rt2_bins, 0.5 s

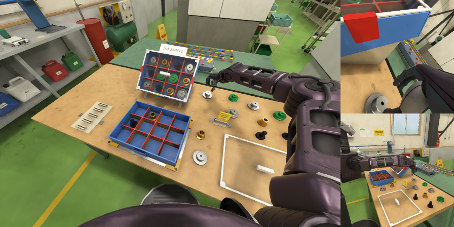R 673 -241 90, 12 -2 -99, 96 25 11, 44, tips 12 11 104, 20 68 106, 5 68 105, -8 34 55, -18 33 50. Base. Head 0 52. Camera 127 -3 528, 62 0 -79, 0 -100 0

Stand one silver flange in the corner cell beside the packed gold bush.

0 134 124 107 128 128 128 116 128 128 128 128 128 128 128 128 128 128 128 128 128 128 128 128 128 128 128 128
